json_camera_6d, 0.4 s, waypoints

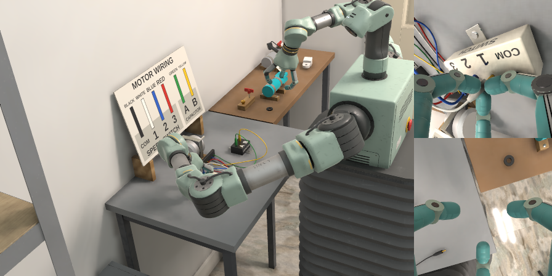R 279 -216 2015, -15 69 71, 97 -5 25, 60, tips 0 -37 139, 33 19 140, -33 19 139. L -22 137 1767, 35 45 82, -38 87 -32, 7, tips 0 11 131, 10 -6 133, -11 -6 133. Base. Camera 1076, -9 -85 -52
{"right": {"position": [0.279, -0.216, 2.015], "rotation": [-0.206, -0.726, 0.656, 0.967, -0.049, 0.249], "gripper": 0.060, "thumb": [0.000, -0.037, 0.139], "index": [0.033, 0.019, 0.140], "middle": [-0.033, 0.019, 0.139]}, "left": {"position": [-0.022, 0.137, 1.767], "rotation": [0.860, 0.199, -0.471, -0.376, 0.870, -0.319], "gripper": 0.007, "thumb": [0.000, 0.011, 0.131], "index": [0.010, -0.006, 0.133], "middle": [-0.011, -0.006, 0.133]}, "base": [0.000, 0.000, 0.000]}

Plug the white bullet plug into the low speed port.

{"right": {"position": [0.279, -0.215, 2.016], "rotation": [-0.206, -0.725, 0.657, 0.967, -0.048, 0.250], "gripper": 0.059, "thumb": [0.000, -0.037, 0.139], "index": [0.033, 0.019, 0.140], "middle": [-0.033, 0.019, 0.140]}, "left": {"position": [-0.024, 0.142, 1.764], "rotation": [0.859, 0.198, -0.473, -0.435, 0.769, -0.469], "gripper": 0.000, "thumb": [0.000, 0.010, 0.131], "index": [0.005, -0.003, 0.130], "middle": [-0.006, -0.004, 0.130]}, "base": [0.000, 0.000, 0.001]}
